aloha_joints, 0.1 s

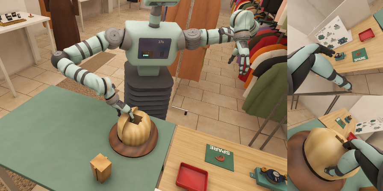R joints 45 71 -50 116 -110 57 155, 425 -189 98, -5 5 -100, 51 86 2, 44, tips 12 15 105, 18 71 108, 3 71 106. L joints 78 95 -38 122 122 -102 83, 423 297 379, 0 0 -100, -100 0 0, 81, tips 13 10 103, 18 -89 104, 3 -90 105. Torso joints 291. Base. Camera 1056 -240 721, -78 16 -60, 15 99 8
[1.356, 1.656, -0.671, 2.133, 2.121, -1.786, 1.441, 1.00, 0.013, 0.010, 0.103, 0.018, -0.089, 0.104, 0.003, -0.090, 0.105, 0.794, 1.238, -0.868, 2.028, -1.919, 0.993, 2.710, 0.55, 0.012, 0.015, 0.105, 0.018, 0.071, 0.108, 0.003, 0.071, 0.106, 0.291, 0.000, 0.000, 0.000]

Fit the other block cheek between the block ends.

[1.360, 1.657, -0.670, 2.132, 2.127, -1.790, 1.441, 1.00, 0.013, 0.010, 0.103, 0.018, -0.089, 0.104, 0.003, -0.090, 0.105, 0.793, 1.236, -0.895, 2.020, -1.918, 0.961, 2.715, 0.36, 0.012, 0.036, 0.100, 0.018, 0.071, 0.108, 0.004, 0.054, 0.102, 0.289, 0.000, 0.000, 0.001]
